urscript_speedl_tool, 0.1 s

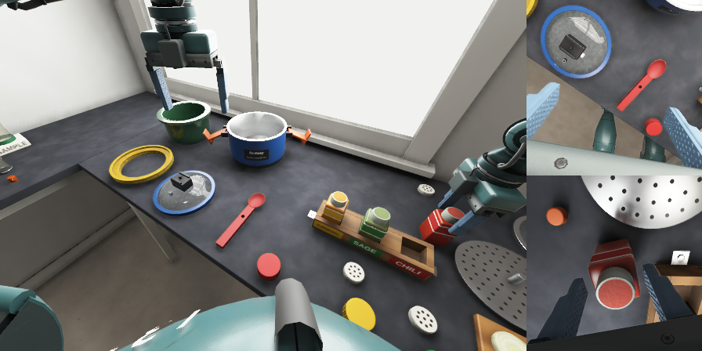R 416 359 259, 0 100 0, -31 0 -95, 60. L -137 161 391, 0 100 0, 99 0 -12, 110. Base. Camera 441, 0 67 74, 100 0 0

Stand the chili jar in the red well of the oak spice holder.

speedl(in_tool([-0.005, 0.000, 0.054, 0.00, 0.00, 0.00]), a=5) # right
rq_move(116) # right
speedl(in_tool([0.000, 0.000, 0.000, 0.00, 0.00, 0.00]), a=5) # left
rq_move(0) # left
set_base([0.000, 0.000, 0.00])
